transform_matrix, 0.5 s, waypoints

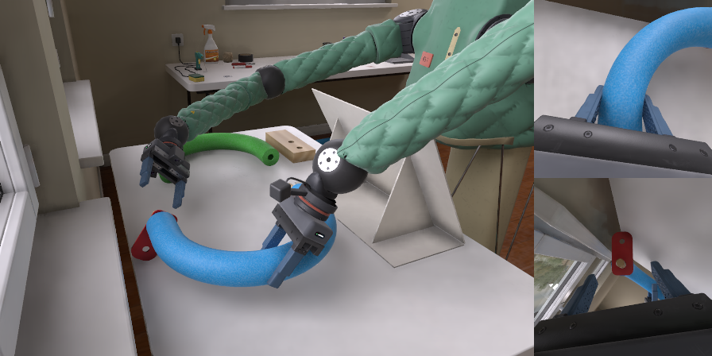R 1001 233 91, 21 92 -34, -67 -12 -73, 84. L 842 531 72, 58 3 -82, 5 -100 0, 56. Base. Camera 1000 1052 497, -26 -87 -43, -96 28 0
right matrix: 0.715 -0.668 0.205 1.001 -0.377 -0.122 0.918 0.233 -0.588 -0.734 -0.339 0.091; gripper: 0.084
left matrix: 0.816 0.052 0.575 0.842 0.042 -0.999 0.030 0.531 0.576 -0.001 -0.818 0.072; gripper: 0.056
base: 0.000 0.000 0.000

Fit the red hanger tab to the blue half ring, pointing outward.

right matrix: 0.867 -0.358 0.346 0.960 -0.483 -0.436 0.760 0.088 -0.121 -0.826 -0.551 0.107
left matrix: 0.820 0.057 0.570 0.833 0.045 -0.998 0.036 0.529 0.571 -0.004 -0.821 0.062; gripper: 0.047
base: 0.000 0.001 0.000
